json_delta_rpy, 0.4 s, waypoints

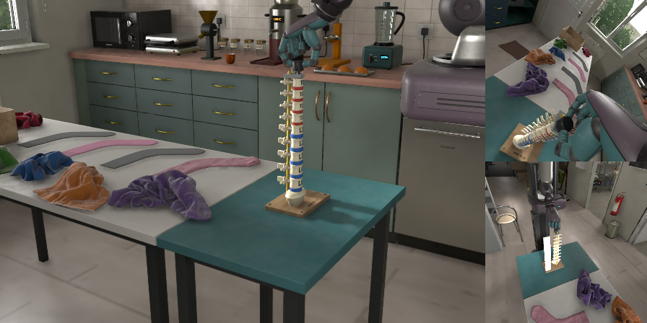R 439 -87 358, 0 0 -100, 100 -10 0, 11, tips 18 28 107, 18 64 108, 7 45 63, -11 43 56, -22 42 51. Base. Camera -63 1127 561, 45 -83 -32, -88 -47 -1

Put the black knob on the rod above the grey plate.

{"arm": {"position": {"x": -1.1, "y": -0.3, "z": -0.6}, "rotation": {"roll": 0.0, "pitch": 0.5, "yaw": -12.1}, "grip": 0.00, "thumb": {"thumb_x": -0.2, "thumb_y": 6.1, "thumb_z": -3.2}, "index": {"index_x": 1.3, "index_y": -6.9, "index_z": -3.0}, "middle": {"middle_x": 0.0, "middle_y": 0.0, "middle_z": -0.1}, "ring": {"ring_x": 0.3, "ring_y": -0.2, "ring_z": 0.0}, "little": {"little_x": 0.6, "little_y": -0.4, "little_z": 0.1}}, "base": {"forward": -0.7, "left": 0.2, "turn_left": 0.0}}
